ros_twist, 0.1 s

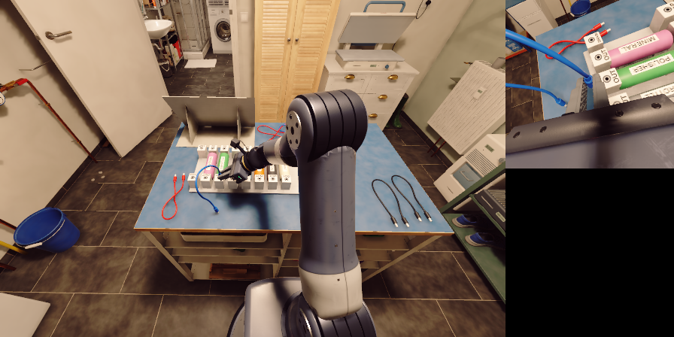R 504 280 124, 9 78 -62, 99 -11 2, 12. Base. Camera 20 155 692, 68 1 -74, 2 -100 0

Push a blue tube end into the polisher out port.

twist: {linear: {x: 0.077, y: 0.039, z: -0.035}, angular: {x: 0.00, y: 0.00, z: 0.00}}
gripper: {position: 0.000}
cmd_vel: {linear: {x: 0.000, y: 0.000}, angular: {z: 0.00}}
